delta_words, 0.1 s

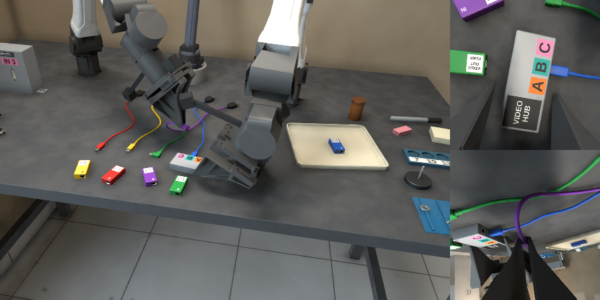R -83 394 687, 64 72 -27, 42 -3 91, 8. L -26 426 582, -43 89 14, 30 0 95, 62. Camera 445, 2 56 83, 100 -4 0

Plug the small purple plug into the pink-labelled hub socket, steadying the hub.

R right 0 close 8 L down 5
